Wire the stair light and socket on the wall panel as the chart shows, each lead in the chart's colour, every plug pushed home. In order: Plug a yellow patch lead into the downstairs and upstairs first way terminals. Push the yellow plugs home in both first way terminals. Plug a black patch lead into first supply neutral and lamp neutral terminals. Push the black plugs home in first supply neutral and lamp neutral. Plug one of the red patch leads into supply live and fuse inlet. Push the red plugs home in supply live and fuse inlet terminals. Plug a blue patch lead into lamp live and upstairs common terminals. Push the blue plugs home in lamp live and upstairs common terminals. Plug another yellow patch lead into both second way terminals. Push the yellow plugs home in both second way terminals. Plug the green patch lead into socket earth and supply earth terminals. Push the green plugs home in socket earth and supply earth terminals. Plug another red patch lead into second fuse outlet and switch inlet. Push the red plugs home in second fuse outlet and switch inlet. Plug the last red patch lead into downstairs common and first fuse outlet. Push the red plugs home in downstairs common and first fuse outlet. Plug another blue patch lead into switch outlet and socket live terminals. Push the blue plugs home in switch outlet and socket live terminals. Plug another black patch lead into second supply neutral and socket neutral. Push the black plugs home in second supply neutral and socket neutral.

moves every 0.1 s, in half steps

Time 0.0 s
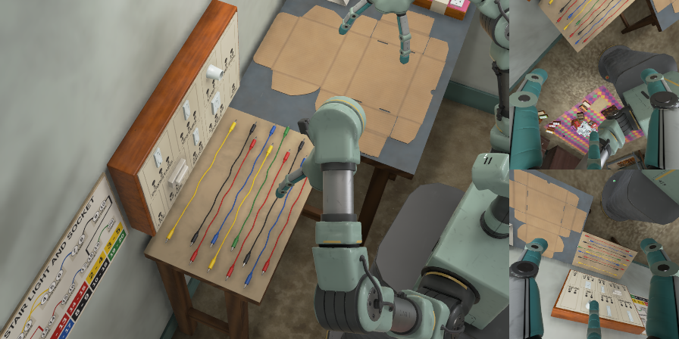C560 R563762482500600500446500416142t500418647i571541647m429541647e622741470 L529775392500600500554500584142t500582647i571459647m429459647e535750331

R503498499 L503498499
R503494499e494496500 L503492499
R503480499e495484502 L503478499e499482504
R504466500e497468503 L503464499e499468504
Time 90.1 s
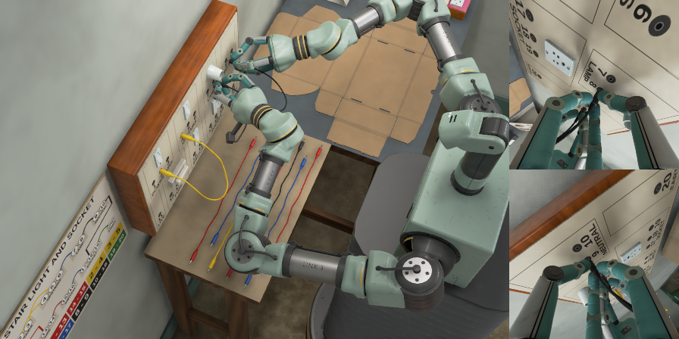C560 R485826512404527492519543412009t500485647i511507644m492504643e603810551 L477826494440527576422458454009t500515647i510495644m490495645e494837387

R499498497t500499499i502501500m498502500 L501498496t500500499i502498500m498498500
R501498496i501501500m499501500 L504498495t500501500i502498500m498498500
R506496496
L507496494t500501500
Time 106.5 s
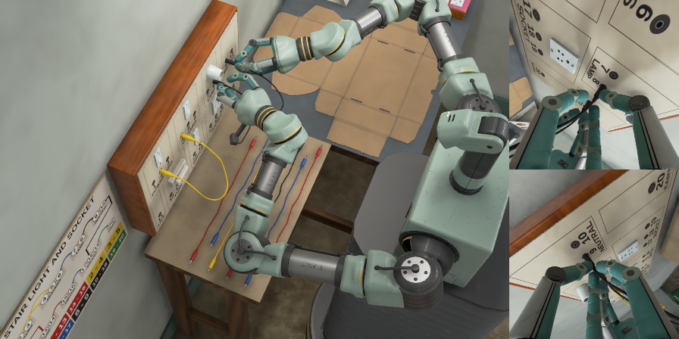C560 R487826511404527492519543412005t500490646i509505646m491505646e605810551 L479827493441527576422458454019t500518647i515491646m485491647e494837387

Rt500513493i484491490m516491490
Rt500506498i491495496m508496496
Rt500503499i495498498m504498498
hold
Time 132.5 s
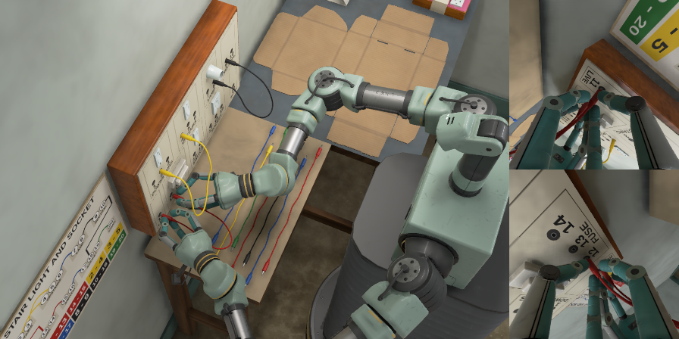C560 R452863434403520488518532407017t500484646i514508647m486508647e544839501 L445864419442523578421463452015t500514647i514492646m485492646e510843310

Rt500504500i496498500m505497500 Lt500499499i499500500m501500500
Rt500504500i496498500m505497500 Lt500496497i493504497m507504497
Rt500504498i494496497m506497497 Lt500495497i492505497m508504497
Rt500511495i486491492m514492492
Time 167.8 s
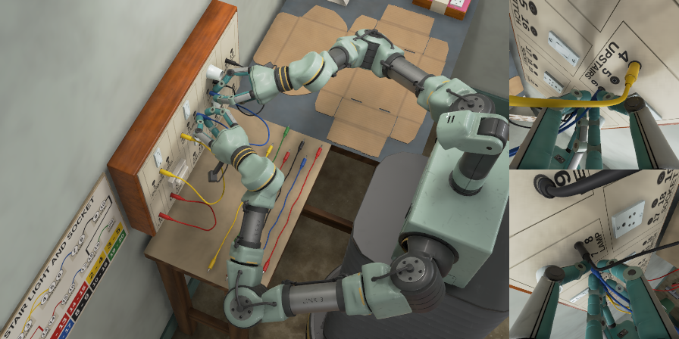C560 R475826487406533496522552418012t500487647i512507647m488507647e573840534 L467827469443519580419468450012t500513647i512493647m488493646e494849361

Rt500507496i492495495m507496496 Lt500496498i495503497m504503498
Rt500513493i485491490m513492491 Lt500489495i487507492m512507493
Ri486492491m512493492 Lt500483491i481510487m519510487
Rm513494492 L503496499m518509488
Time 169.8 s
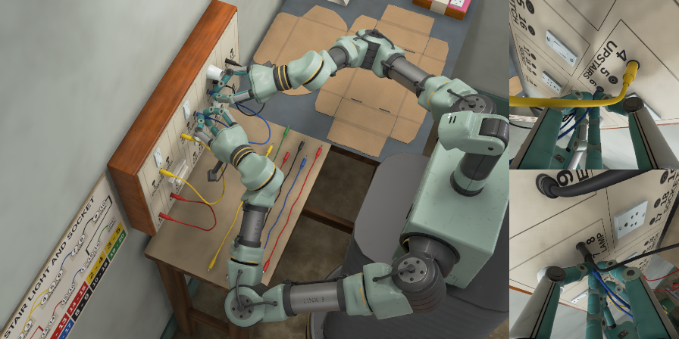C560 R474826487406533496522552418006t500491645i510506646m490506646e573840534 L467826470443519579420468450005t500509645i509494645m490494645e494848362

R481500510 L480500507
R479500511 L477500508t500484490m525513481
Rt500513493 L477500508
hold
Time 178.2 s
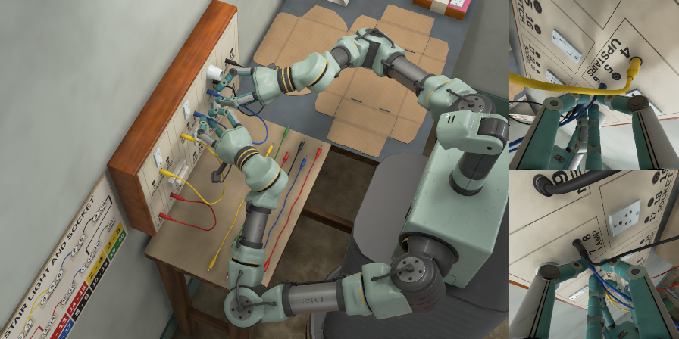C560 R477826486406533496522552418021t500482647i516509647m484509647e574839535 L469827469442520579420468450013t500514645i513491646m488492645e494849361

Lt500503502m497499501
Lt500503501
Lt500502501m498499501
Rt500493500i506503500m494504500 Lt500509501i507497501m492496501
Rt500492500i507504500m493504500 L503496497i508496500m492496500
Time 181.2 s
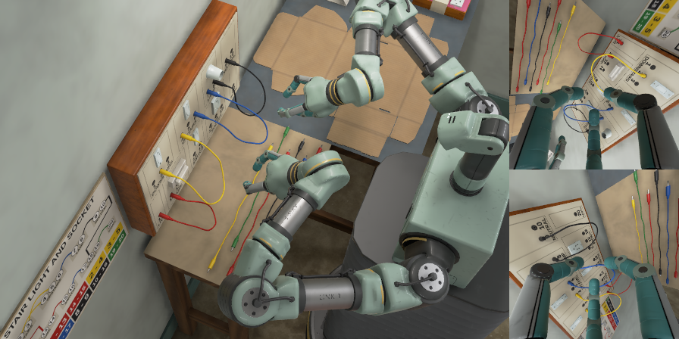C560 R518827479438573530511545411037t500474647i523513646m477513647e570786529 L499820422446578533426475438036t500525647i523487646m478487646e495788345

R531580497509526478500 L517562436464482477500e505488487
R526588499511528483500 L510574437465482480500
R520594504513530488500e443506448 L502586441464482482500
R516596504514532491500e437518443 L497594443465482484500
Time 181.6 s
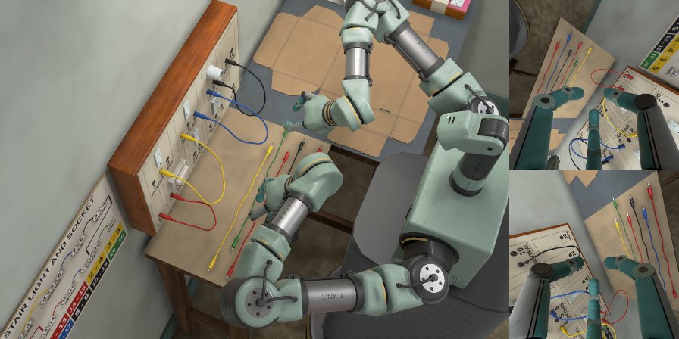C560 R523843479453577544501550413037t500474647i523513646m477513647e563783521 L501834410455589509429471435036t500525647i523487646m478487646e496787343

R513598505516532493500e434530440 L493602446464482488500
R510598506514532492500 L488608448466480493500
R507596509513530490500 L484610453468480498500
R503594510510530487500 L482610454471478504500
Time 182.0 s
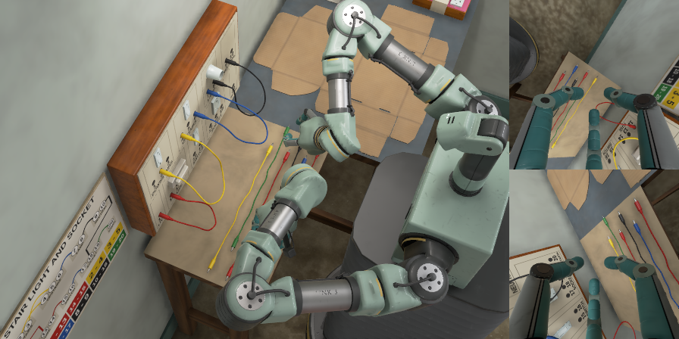C560 R525862481468574559487558420037t500474647i523513646m477513647e551788509 L498854400461591485435461434036t500525647i523487646m478487646e493794345

R502590512507530483500e462570472 L480612458475478509500e481566531
R499588513504530480500e468578483 L476612458477478515500e484574530
R497586514502530479500e476582490 L471612459480476518500e485580526
R492586514504528480500e479582488 L462608459482474519500e488582519
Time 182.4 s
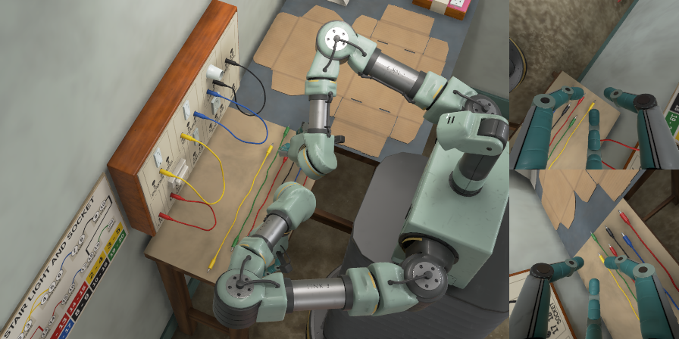C560 R525878483489574566479563425037t500474647i523513646m477513647e545801504 L493875391458584465448447433036t500525647i523487646m478487646e490806351

R489586517504528480500 L454604463483474517500
R483580521504528480500 L440596468482474512500
R473574526502528479500 L424582474480474507500
R462564532502528479500 L410566484480474501500
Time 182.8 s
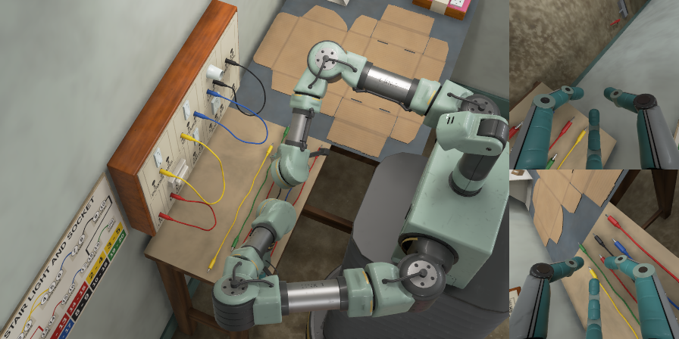C560 R522894487511572568475568431037t500474647i523513646m477513647e542814501 L482893384459575448465435433036t500525647i523487646m478487646e489820353

R449552538503524482500 L397548494480476496500
R444538538503520486500e494566478 L397532500485480494500e506558524
R447524535501514492500 L409518503490486494500
R461512528 L434508504495492496500
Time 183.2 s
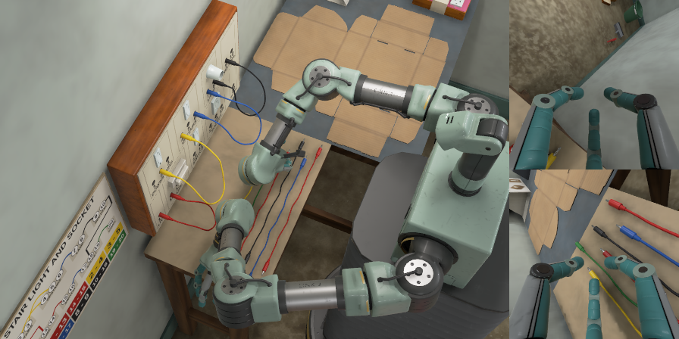C560 R513902494528569566473572436037t500474647i523513646m477513647e540826497 L464901383470570435472429436036t500525647i523487646m478487646e489829358

R476502518500502500500 L463500502
R490498509 L484496502
R499498504 L497494503
R502498501
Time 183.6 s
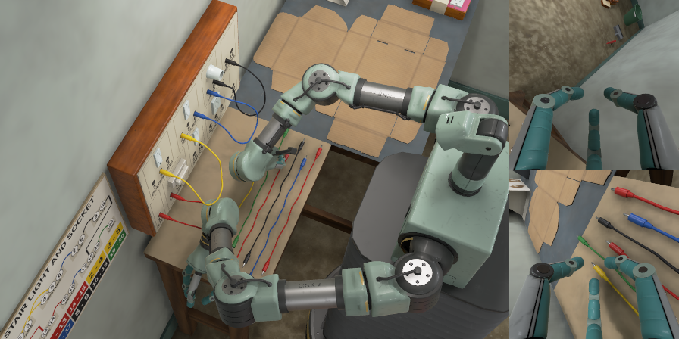C560 R509903496529569566472572437037t500474647i523513646m477513647e540828496 L459902383471570434472428436036t500525647i523487646m478487646e490831359

hold
hold
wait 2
R506498502 L503496503
L505494504
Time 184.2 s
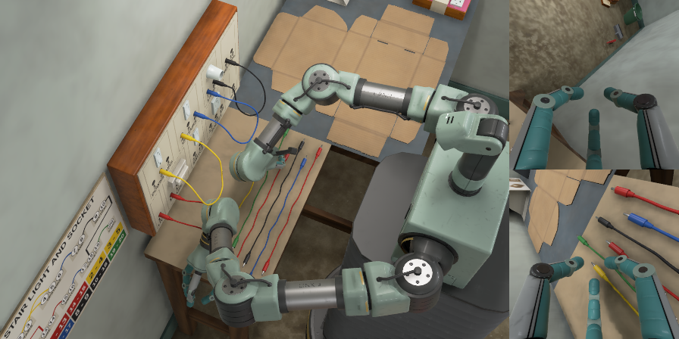C560 R509903496529569566472572437037t500474647i523513646m477513647e540828496 L458901383471570435472429436036t500525647i523487646m478487646e490831359

hold
L504496501
R502496501
hold
Rt500503500i498499500m503498500
R501502503495500502500t500505500i496498500m505497500
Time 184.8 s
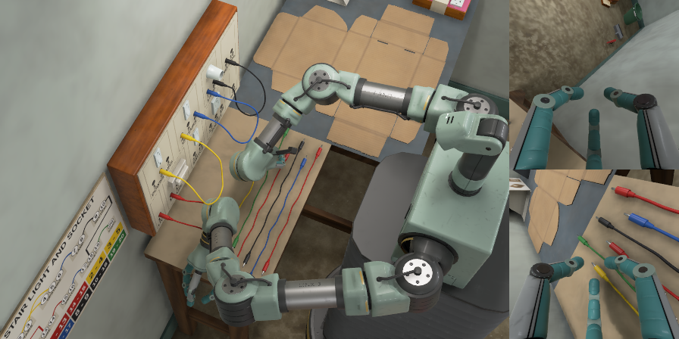C560 R509903496529569566472572437036t500474647i522513646m478513647e540828496 L459901384471570435472429436036t500525647i523487646m478487646e490831359

R499506508490498505500t500505500
R497514514484498507500t500505500i496498500m504497500
R494518515479496509500i496498500
R492520516477496510500t500504498i495497498m506497497
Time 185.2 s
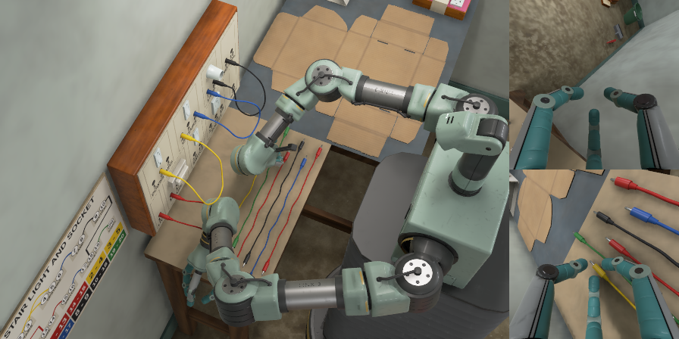C560 R508906498526575560471566430024t500481647i518511646m483510647e543830502 L459901384471570435472429436036t500525647i523487646m478487646e490831359

R492516514479496511500t500501500i499499500m501500500
R492512510491498505500i500500501
R491506505504498500500
R491504501516498493500
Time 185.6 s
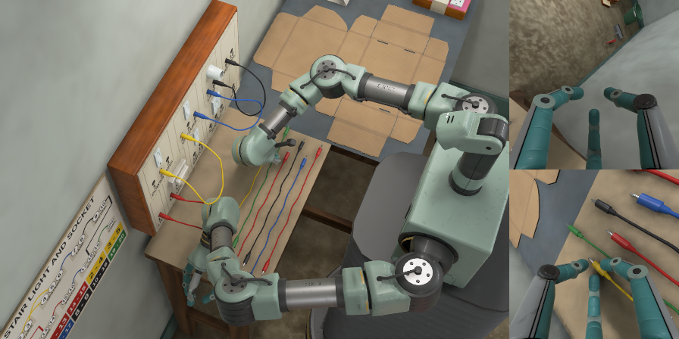C560 R506909500522581555470559425021t500482646i517510647m484509647e545834505 L459901384471570435472428436036t500525647i523487646m478487646e490831359

R492504499523500492500
R495506496523500492500i499500500
R499508497520500493500
hold
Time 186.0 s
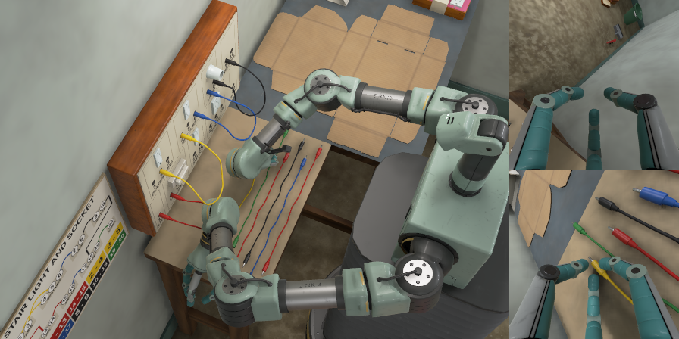C560 R504910499526571565473570434019t500482647i517507646m486507646e542836496 L459901383471570435472429436036t500525647i523487646m478487646e490831359

Ri499503500
Ri499504500m497504501
Ri499505501m497504502
Rm496504502
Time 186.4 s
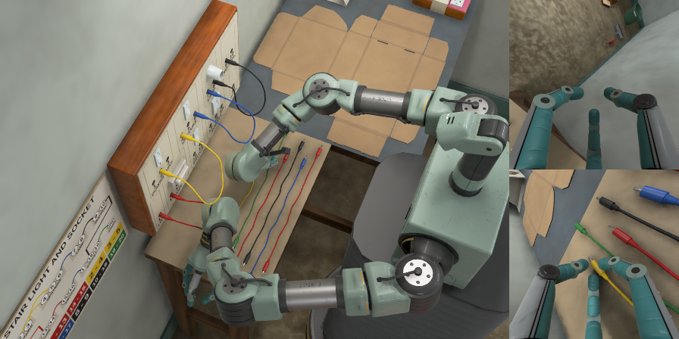C560 R504910499527570567474572435019t500482647i516506646m486507645e541836495 L459901384471570435472429436036t500525647i523487646m478487646e490831359

Rt500505500i492498500m507497500
Ri484494492m515493491
Rm514493491
Ri490499494m510497493
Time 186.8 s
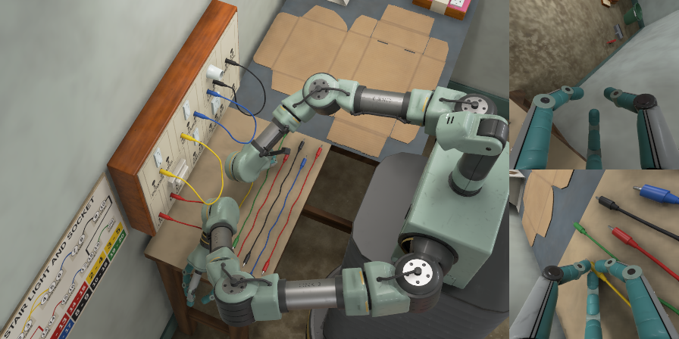C560 R504910500527570566474572435008t500486647i511503644m490502643e541836495 L459901384471570435472429436036t500525647i523487646m478487646e490831359

R504496500i491502496m509501496
Ri492502497m508501497
Ri491500496
hold
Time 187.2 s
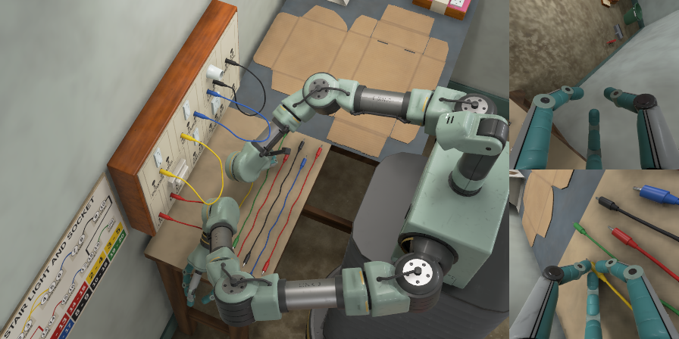C560 R504910500527570566474572435008t500486647i511504644m490503643e541836495 L459901384471570435472429436036t500525647i523487646m478487646e490831359

hold
hold
R503490499
R503482499
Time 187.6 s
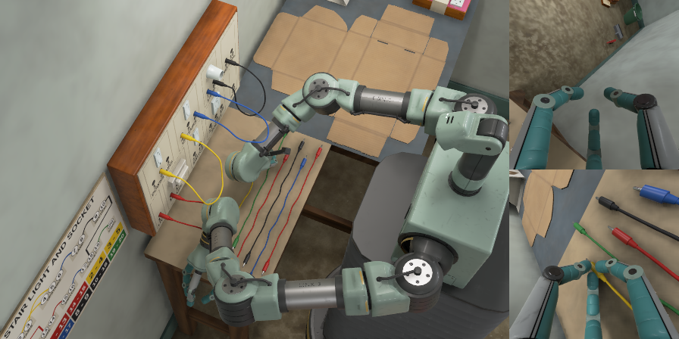C560 R504910499527570566474572435008t500487647i511504644m490503643e541836495 L459901384471570435472429436036t500525647i523487646m478487646e490831359

R499472497501496503500
R498470499502490507500 L504496501
R493474502500482511500 L505496504
R491480505500474515500 L507496509
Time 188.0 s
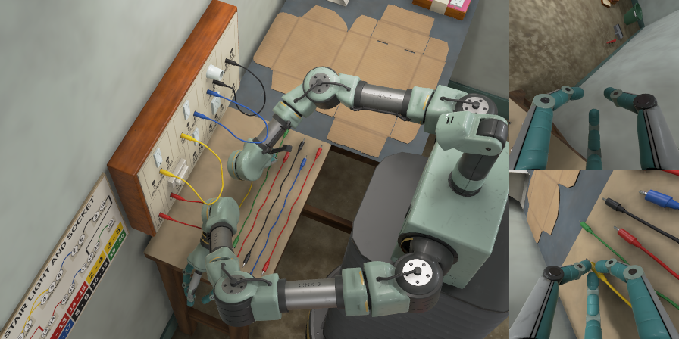C560 R503906499521570568475571434008t500487647i511504644m490503643e541832498 L459901384471570435472429436036t500525647i523487646m478487646e490831359

R489486506500468517500 L512496520
R489488506500464522500e525508546 L516498530
R488490504500464522500e530516548 L523500541
R489490500500464522500e531516547 L525500551
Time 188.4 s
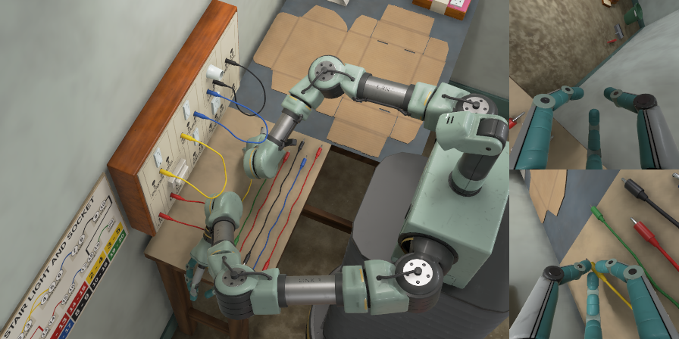C560 R500904500497571570481568430008t500487647i511504644m490503643e545832506 L461902388471570435472429436036t500525647i523487646m478487646e490831364

R488488497500462522500 L528500554
R490486494500462522500 L528500554
R491482490500462522500 L528500554
R491480486499464523500 L528500554
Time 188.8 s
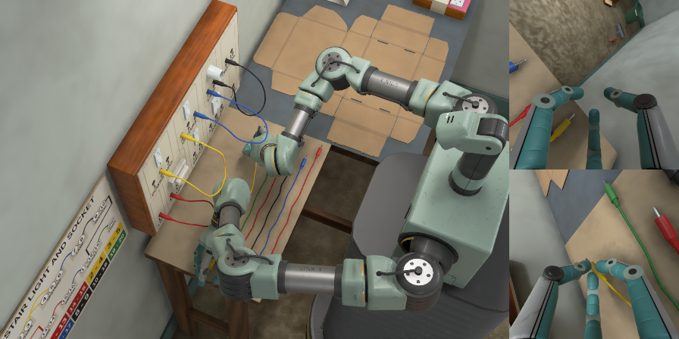C560 R497902499471569566490566426008t500487647i511504644m490503643e551833514 L465902398471570434472428436036t500525647i523487646m478487646e490830374

R491480484500464522500 L526500553497500501500
R493482484499466519500 L527500551
R497484486500472515500 L522500543
R498486488499480513500 L519500533e511516532
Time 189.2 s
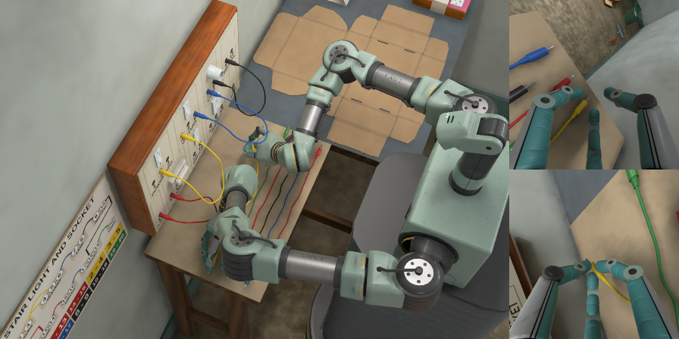C560 R494899496450565558497565424008t500487647i511504644m490503643e555834520 L470903408471569434472427437036t500525647i523487646m478487646e492830384

R499490491499488508500 L512500520e508514518
L507498509
hold
hold
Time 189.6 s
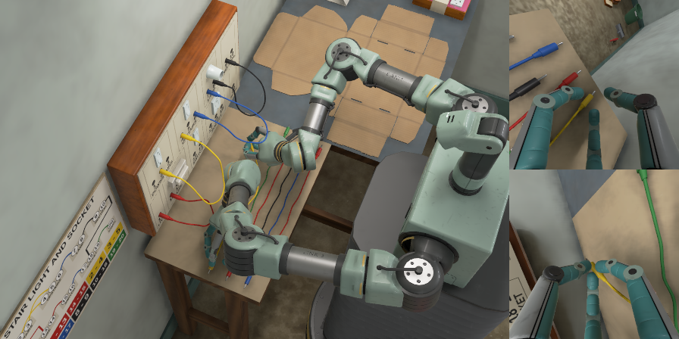C560 R494898495445563554499565424008t500487647i511504644m490503643e557834521 L471903411471569434472427437036t500525647i523487646m478487646e493831386

L503498499
hold
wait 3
L501498496
R501496496
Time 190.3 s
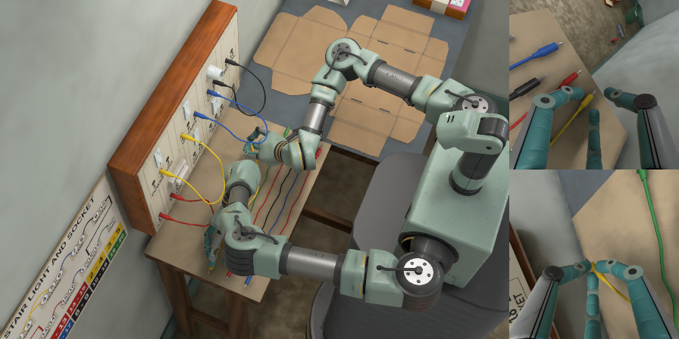C560 R494898495445563554499565424008t500487647i511504644m490503643e557834521 L471903410471569434472428437036t500525647i523487646m478487646e493831386

hold
hold
hold
L500500500t500495499i497502500m503502500
L498504499502498501500t500494499m504502500
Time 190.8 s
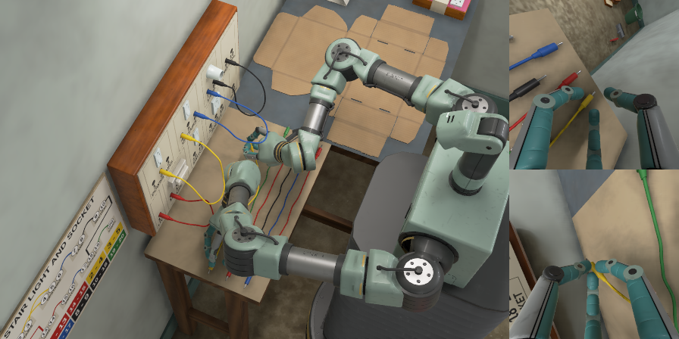C560 R494898495445563554499565424008t500487647i511504644m490503643e557834521 L471903410471569434472428437034t500524647i522487646m478487646e493831386

L496508499t500494500i496502500m504502500
L493512497502496501500i496502500m504502500
L492516499501496498500i496502500m503502500
L492518499501496498500t500497499i497502499m504502499
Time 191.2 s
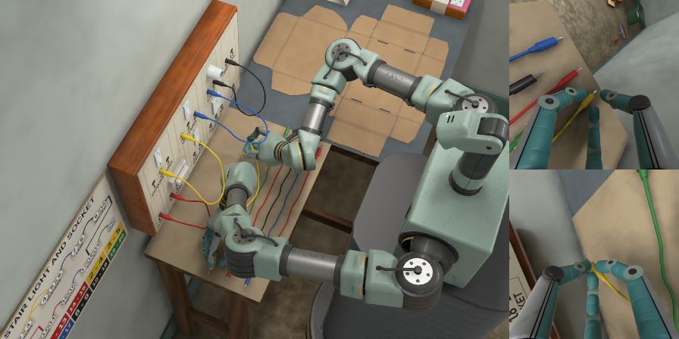C560 R494898495445563554499565424008t500487647i511504644m490503643e557834521 L469906410473570434474428436023t500519647i518490646m483490647e493834386

L496516500t500493497i493504497m508505496
L498516499t500501500i499501500m501500500
L501512498t500503501m498499501
L503508499
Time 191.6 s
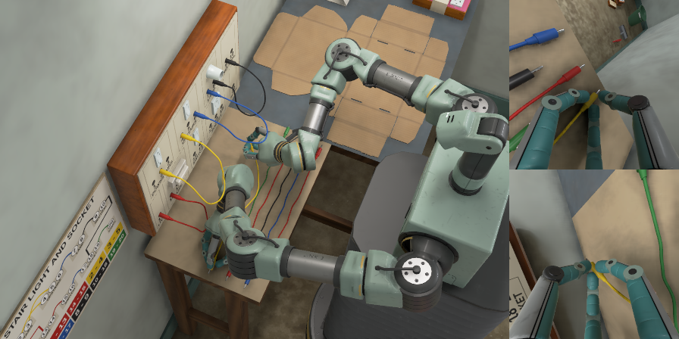C560 R494898495445563554499565424008t500487647i511504644m490503643e557834521 L468909410473570433474428435017t500517646i514492645m486492645e494837387

L503504499i502499501
hold
Li502497502m497497502
Li502496502m497496502
